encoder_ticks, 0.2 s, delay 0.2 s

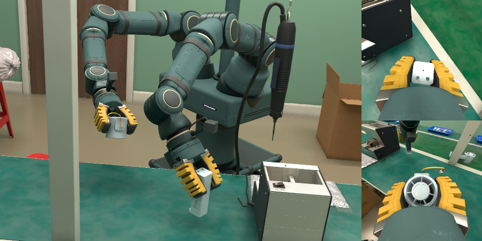R joints 7 78 46 75 15 12 73, 663 225 125, 27 90 -33, 96 -20 22, 51. L joints 8 62 -31 50 140 -58 95, 671 553 108, -6 69 -72, 100 9 0, 27. Torso joints 8. Camera 1327 1143 615, -64 -67 -38, -74 67 7
2124,2935,2576,2905,2218,2189,2875,51,2138,2759,1697,2612,3635,1386,3132,27,8

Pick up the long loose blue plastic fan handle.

2123,2935,2575,2906,2218,2189,2876,42,2163,2683,1817,2622,3678,1346,3023,5,8
